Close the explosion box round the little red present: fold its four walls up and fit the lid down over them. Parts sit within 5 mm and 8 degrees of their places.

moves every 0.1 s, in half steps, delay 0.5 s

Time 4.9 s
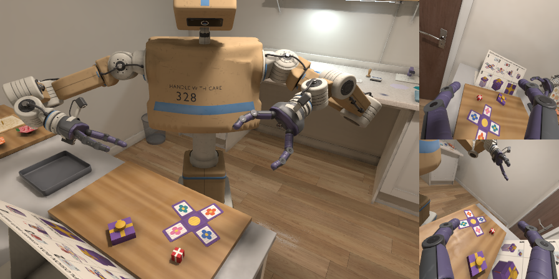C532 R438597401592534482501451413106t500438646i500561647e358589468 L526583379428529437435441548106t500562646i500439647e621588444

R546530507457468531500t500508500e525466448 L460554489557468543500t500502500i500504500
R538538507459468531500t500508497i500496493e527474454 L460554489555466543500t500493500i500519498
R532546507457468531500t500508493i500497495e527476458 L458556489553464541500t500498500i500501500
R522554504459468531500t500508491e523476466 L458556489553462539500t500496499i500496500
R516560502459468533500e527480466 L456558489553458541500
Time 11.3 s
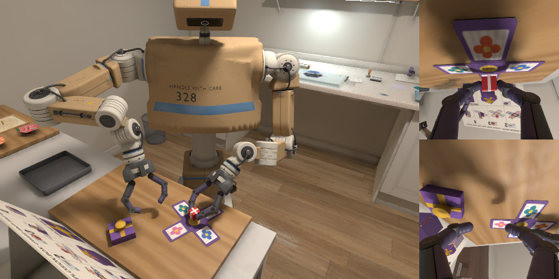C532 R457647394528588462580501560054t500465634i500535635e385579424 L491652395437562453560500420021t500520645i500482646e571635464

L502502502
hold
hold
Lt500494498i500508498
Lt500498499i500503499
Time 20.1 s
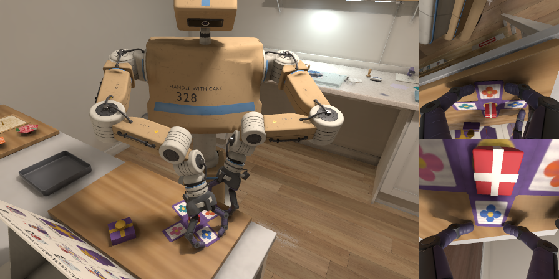C532 R503660375528588462580500560049t500466633i500532633e432584413 L507660407468591475560499420049t500534632i500468633e581588420

hold
Rt500506498i500493497
R496494504498500500500
R496488506494500496500
R498484504490500494500
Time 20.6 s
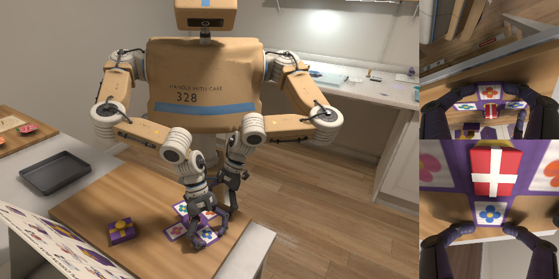C532 R504661375529588463580499560044t500469631i500530632e432585413 L507661407468591476560500420044t500531630i500471630e582589420

R498484506488500492500
R496482508486500490500
R496482508486500488500
R494482510484500488500
R494482510484498488500 L500498502500500500500
R496484510484498488500
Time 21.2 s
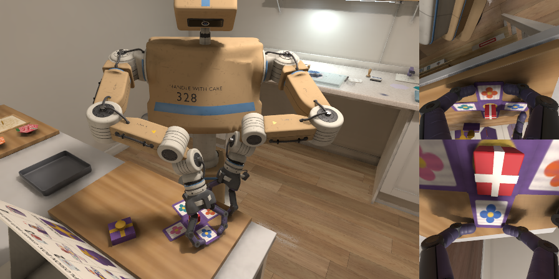C532 R503659375531586459580500560044t500470630i500530631e429585413 L507661407468591476560500420044t500531630i500470630e582589420

R496484510482500486500
R494484512480500484500
R492484512478500484500
R492484514478500484500
R492484516478498484500
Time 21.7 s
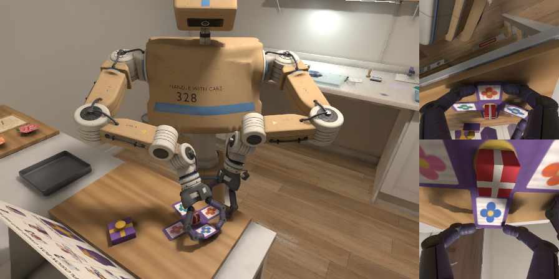C532 R502655377539576448580500560044t500470630i500530631e420587414 L507661407468592476560500420044t500531630i500470630e582589420

R492486516478498484500
R492488514480500484500
R494490512482500486500e504526510
R494492510484500490500
R496494506490500494500
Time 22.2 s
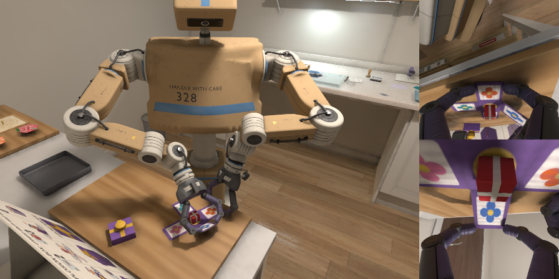C532 R501651379548559435580500560044t500470630i500530631e410590416 L507661407468592476560500420044t500531630i500470630e582589420

R500498502
R506502496506498506500
R510506492516498512500
R510506490522500514500
R508506492520500516500
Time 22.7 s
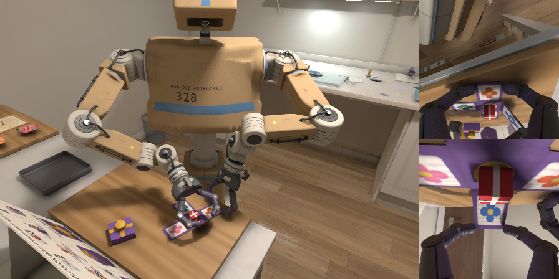C532 R499648381555542427580500560044t500470631i500531631e409594418 L507661407468592476560500420044t500531630i500470630e582589420

R502504496514500510500
R500500500506500504500
hold
hold
hold
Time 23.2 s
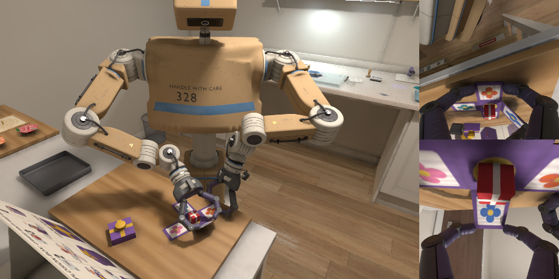C532 R501649380552551431580499560044t500470631i500530631e409591417 L507661407468592476560500420044t500531630i500470630e582589420

hold
L500500502
hold
hold
Rt500503499i500496499
Rt500499500i500499500
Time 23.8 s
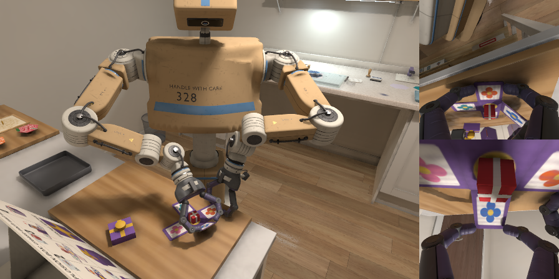C532 R501650379550557435580500560044t500470631i500531631e409591417 L507661407468592476560500420044t500531630i500470630e582589420

Rt500498500i500502501
Rt500495501i500505504
Rt500495503
Ri500503502
R496486506504500502500
R492468514510500506500
R484464524518500514500e506474488
R473474532526500520500e526452478
R465482533532500525500e536442477
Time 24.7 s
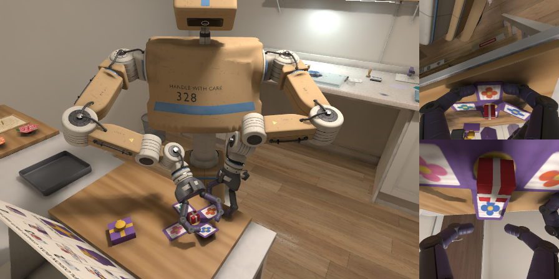C532 R501650379550557435580500560052t500466632i500535634e409591417 L507661407468592476560500420044t500531630i500470630e582589420

R459486539536502529500e542436479
R451492557541502533500e544412481
R445496577545502537500e544398485
R443506585539502533500e534412495
R449516583532502527500e526440498
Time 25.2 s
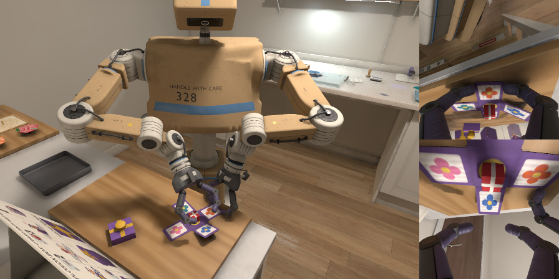C532 R497645384545568443579499561054t500464634i500535635e410585415 L507661407468592476560500420044t500531630i500470630e582589420

R459530569526500520500e522470500
R473540550518500512500e520490500
R486546526510500506500
R496542510
R498532504
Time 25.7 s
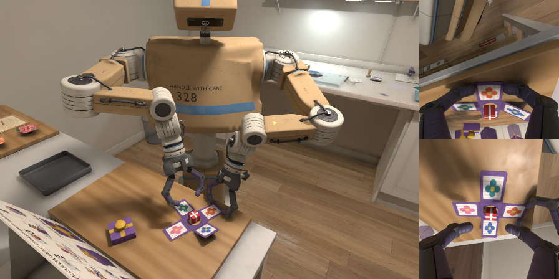C532 R483645401522593471580499560054t500464634i500535635e419563411 L507661407468591476560500420044t500531630i500470630e582589420

R500518504
R500510502
R500508502
R500506502
R500504502
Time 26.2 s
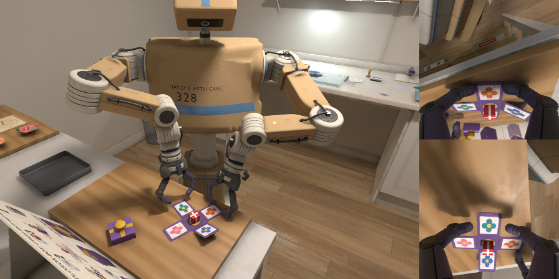C532 R477656412513598483580500559054t500464634i500535635e423563410 L507661407468592476560500420044t500531630i500470630e582589420

hold
hold
Rt500501500i500498498
R500502502t500512496i500488496
R500504502t500503498i500496499
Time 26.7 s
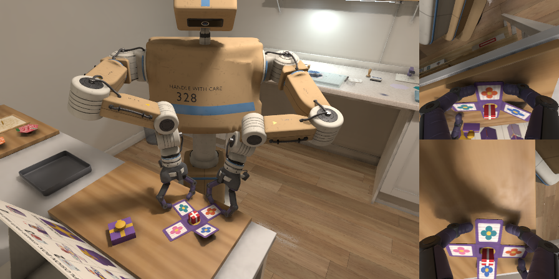C532 R477660412513598484580500560054t500464634i500535635e423567410 L507661407468591476560500420044t500531630i500470630e582589420

Rt500503499i500496500
R500502504
Rt500501500i500498500
Rt500504498i500495497
Rt500504497
hold
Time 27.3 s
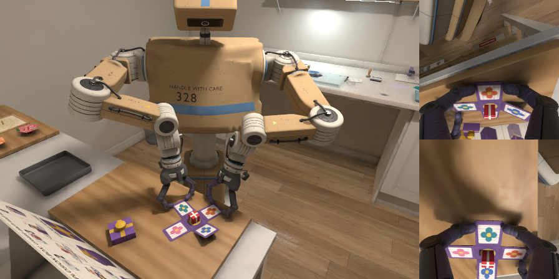C532 R477661412513598484580500559043t500470631i500530632e423567410 L507661407468591476560500420044t500531630i500470630e582589420

Rt500504498
hold
R500498502
R500492502
R500484502
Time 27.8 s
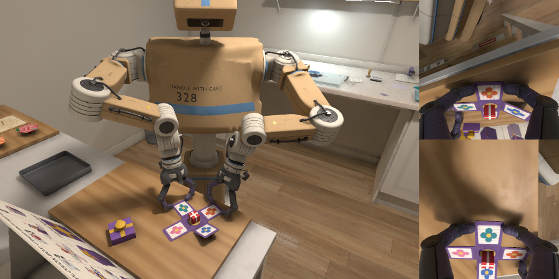C532 R477661412513598484580499559044t500469630i500530631e423567410 L507661407468591476560500420044t500531630i500470630e582589420

R502480500
R502478498
R504474496 Li500505500
R508472492
R510472490
R510470490
R510474488
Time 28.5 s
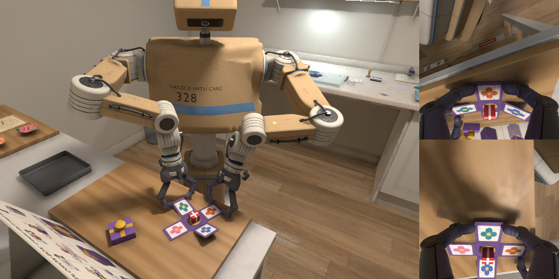C532 R477658412513598484580499559044t500469630i500530631e423566410 L507661407468591476560500420044t500531630i500470630e582589420

R510478486
R510482488
R510484490
R508488492
R504492494
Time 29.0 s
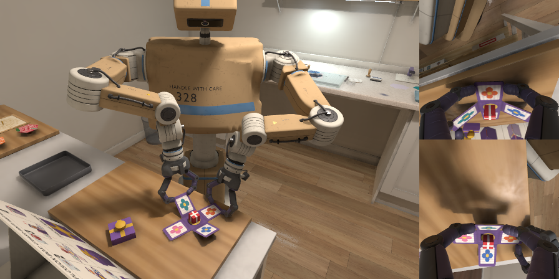C532 R479651409513598484580499559044t500469630i500530631e423561410 L507661407468591476560500420044t500531630i500470630e582589420

R502496498
R500498502
R496502508
R490506514
R490510516
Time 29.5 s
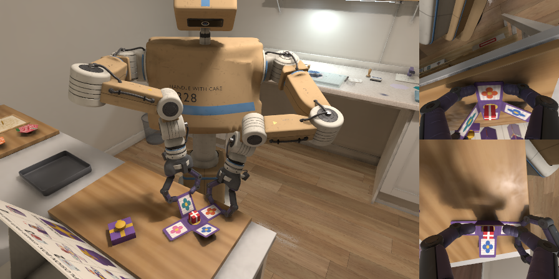C532 R482648405513598484580500559044t500469630i500530631e425558411 L507661407468591476560500420044t500531630i500470630e582589420

R490512516e500504500
R494508512
hold
hold
hold
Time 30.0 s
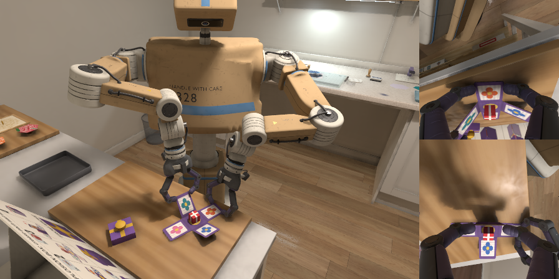C532 R480649407513598483580499560044t500469630i500530631e424558411 L507661407468591476560500420044t500531630i500470630e582589420

Rt500502499i500497499
Rt500499500i500499500
Rt500498500i500502500
Rt500496502i500505503
Rt500495503i500505504
Rt500497503
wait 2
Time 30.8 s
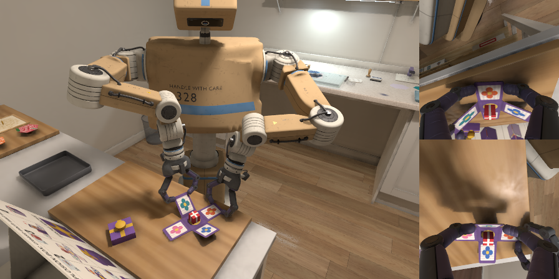C532 R479651408513598483580500559044t500469630i500530631e424559411 L507661407468592476560500420044t500531630i500470630e582589420

Rt500501500
Rt500500501
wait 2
R502488498500488498500t500512496i500488496
R504478492498472496500
R508482488498452492500
R512492482498434490500i500490499
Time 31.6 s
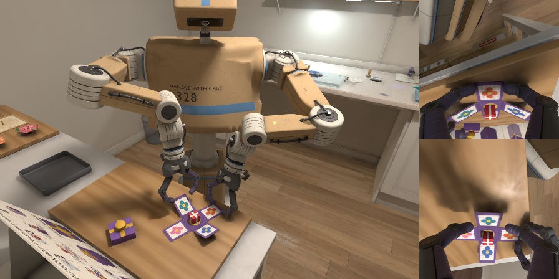C532 R479651408513598484580499559054t500465634i500535635e424559411 L507661407468592476560500420044t500531630i500470630e582589420

R514496480498428488500t500510499i500487499
R514498478498426486500t500511500
R514500478498426486500t500501499i500499498
R516500480498426486500t500501498i500497497e502500500
R516500480498428486500t500501500i500498500
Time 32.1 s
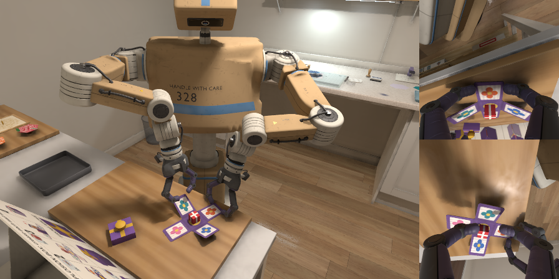C532 R482648405523597489555497583030t500476630i500522631e417558411 L507661407468591476560500420044t500531630i500470630e582589420

R516500478496428488500
R516506480496436488500t500504501i500498502
R514510482498446490500t500501500i500499500
R512514486498456492500t500503499i500495498
R510516490498466494500t500500499i500499500
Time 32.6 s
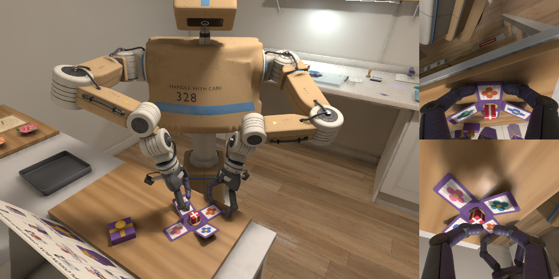C532 R486648400535593507495494600014t500483629i500514629e414560412 L507661407468592476560500420044t500531630i500470630e582589420

R506514496498480496500t500502499i500496499
R502510500t500501501i500502501
R500508502
R498508502t500500501
R498506502
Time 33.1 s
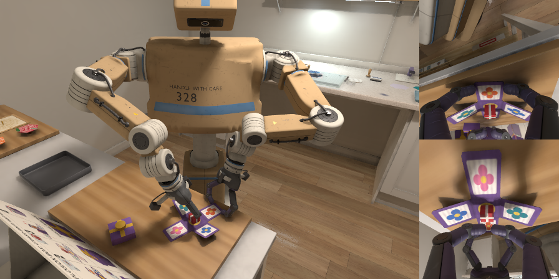C532 R490652395535590526442499582005t500488629i500509629e427561410 L507661407468592476560500420044t500531630i500470630e582589420

R500504504
hold
hold
R498500502t500499501
hold
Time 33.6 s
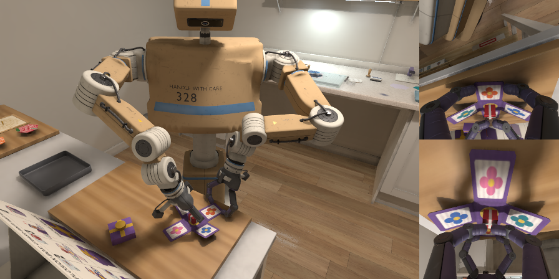C532 R490655395535590527440500580005t500489630i500511630e428563410 L507661407468591476560500420044t500531630i500470630e582589420

Ri500501501
L500494504
Rt500499502 L500488504
Rt500498502 L500482502500500498500t500495498i500506498
L496476500502500496500
Ri500501501 L492472496506500492500e474462484
L488472494508500490500e464450481
L486472492508500488500e458448483
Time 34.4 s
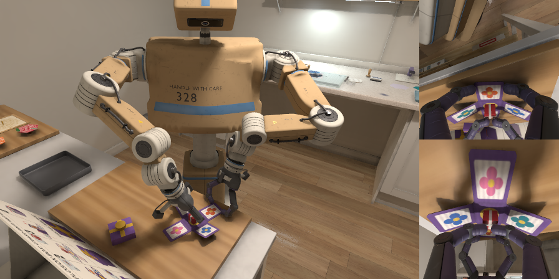C532 R491655395535590526440500580005t500489629i500511630e428564410 L507660407468592476560500420044t500531630i500470631e582589420

L484472492510500486500e448450487
L482474490510500486500e446454491
Rt500497502 L482478490510500488500e452460495
L482480490506500490500e456462497
Ri500501502 L484484492504500494500e468476499
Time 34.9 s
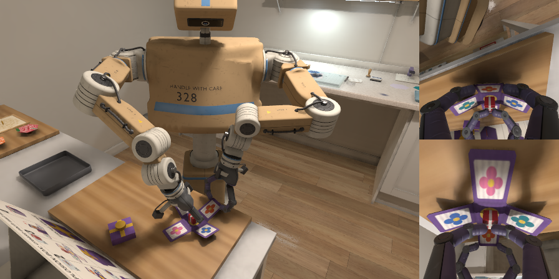C532 R490655394535590526440500580005t500489630i500511630e428563410 L506655406474594480560500420044t500530630i500470631e576581417

Le482488500
hold
Rt500498502 L506502506
L510508510e504496498
L512510510e504492498
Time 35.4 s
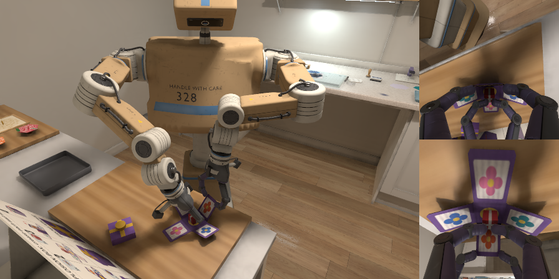C532 R490655394535590526440500580006t500489629i500511630e428563410 L502649403484598488560500420044t500531630i500470631e564569415

L512510510e504496498
Rt500498502
Ri500502501 L502500504
hold
hold
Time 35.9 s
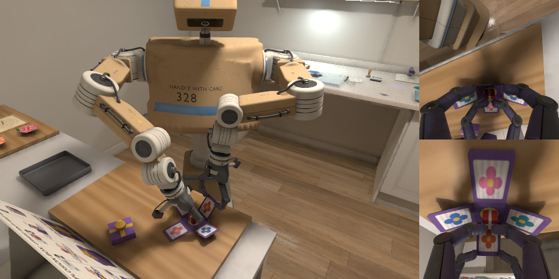C532 R490655394535590526440500580006t500488630i500511631e428564410 L502650404485598489560500420044t500531630i500470631e563567414

Lt500497500i500505499
Rt500498502 Lt500499500i500502500
Lt500501500i500499500
Lt500503500i500496502
Ri500501500 Lt500505502i500494505
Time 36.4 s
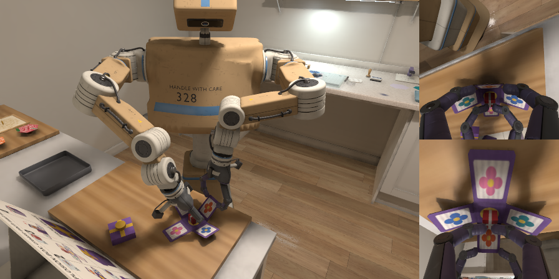C532 R490655394535590526440500580006t500488630i500511631e428564410 L503651404485598489560500420044t500531630i500470631e564566414

Lt500504503i500496503
R500500504
R500494504
R500488504
R500484504t500499501i500499500 Lt500499500
R500484504t500501499
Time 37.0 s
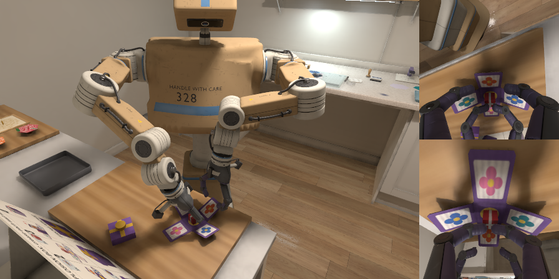C532 R490655394535590526440500580006t500488630i500511631e428564410 L503651405485598489560500420050t500533630i500467633e564566414

Rt500502498 Lt500500501
R502494502
hold
hold
hold
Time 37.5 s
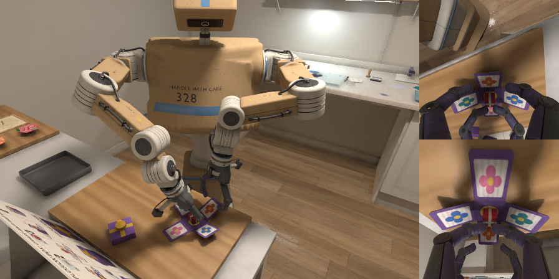C532 R490653395535590526440500580009t500487632i500512631e427562410 L503651404485598489560500420053t500535633i500465635e564566414

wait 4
R496490500498500502500t500488500i500512500 L500490502t500488496i500512496
R492486496498500504500t500478502i500524504 L498482500
R480488488496500506500t500479504 L488482492496500504500i500510497
R470496481492500510500 L478488484494500508500i500511499
R466500477492500512500 L474492482492500510500t500491500i500513500
